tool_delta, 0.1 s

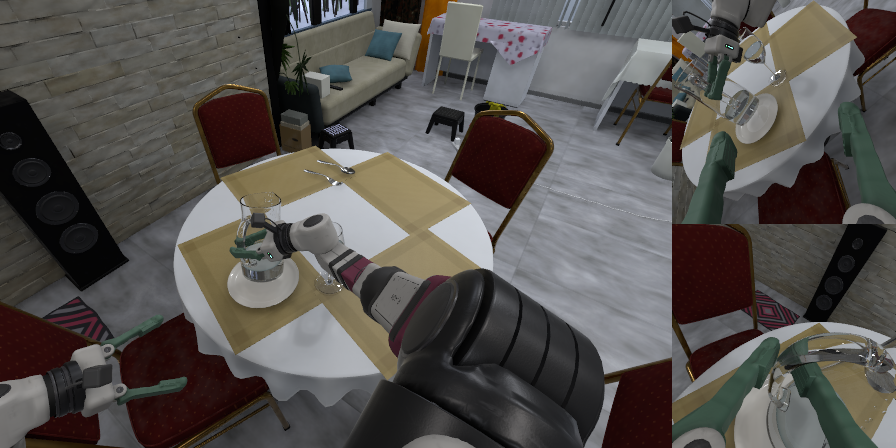R -223 568 542, -90 41 18, 19 -1 98, 11. L -286 543 275, 65 44 62, 52 34 -78, 100. Camera 773, 0 67 74, 100 0 0

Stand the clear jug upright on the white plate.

R501498498498500496489 L501502498500500500500
